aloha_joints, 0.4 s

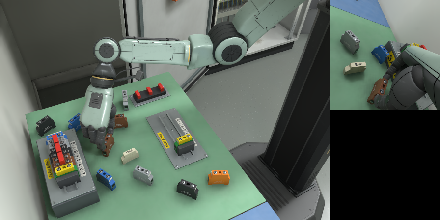R joints 21 36 62 33 -83 -66, 726 -120 55, 0 -1 -100, 70 71 0, 24, tips 20 27 149, 20 86 150, 8 52 89, -13 48 80. Torso joints 714. Base. Camera 867 487 794, -34 -61 -72, -87 49 0
[0.365, 0.630, 1.088, 0.582, -1.444, -1.154, 0.21, 0.020, 0.027, 0.149, 0.020, 0.086, 0.150, 0.008, 0.052, 0.089, -0.013, 0.048, 0.080, 0.714, 0.000, 0.000, 0.000]

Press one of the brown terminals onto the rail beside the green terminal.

[0.359, 0.578, 1.291, 0.556, -1.535, -1.018, 0.06, 0.022, 0.055, 0.140, 0.024, 0.058, 0.142, 0.008, 0.052, 0.082, -0.013, 0.048, 0.073, 0.714, 0.000, 0.000, 0.000]
